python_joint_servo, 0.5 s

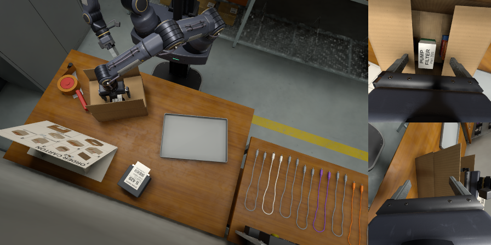R joints 27 12 -14 140 65 42 -49, 327 -212 974, 44 62 -65, 59 34 73, 101. L joints -32 72 9 55 -24 68 76, 517 -147 929, -3 -2 -100, -46 89 0, 110. Torso joints 563. Base. Camera 888 269 1937, -33 -4 -94, -30 95 6
right.servo_j([0.464, 0.215, -0.242, 2.446, 1.140, 0.726, -0.863])
right.gripper.move(0.101)
left.servo_j([-0.561, 1.259, 0.152, 0.957, -0.427, 1.192, 1.323])
left.gripper.move(0.110)
torso.move(0.563)
base.move(0.000, 0.000, 0.000)

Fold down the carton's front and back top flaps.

right.servo_j([0.357, 0.381, -0.118, 2.366, 1.415, 0.588, -0.900])
left.servo_j([-0.559, 1.261, 0.152, 0.959, -0.428, 1.188, 1.322])
